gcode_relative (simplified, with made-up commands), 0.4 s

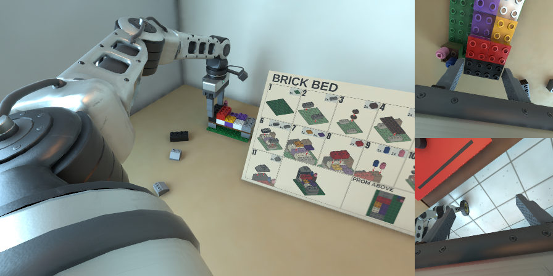R 378 -530 184, 0 0 -100, 0 -100 0, 110. L 480 565 74, 0 0 -100, -89 -46 0, 69. Base. Head 54 40. Camera 89 69 468, 44 62 -65, 81 -58 0

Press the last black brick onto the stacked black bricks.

T2 G91 G1 X-63.4 Y3.1 Z22.5 A-0.1 B0.1 C12.0 S53.4
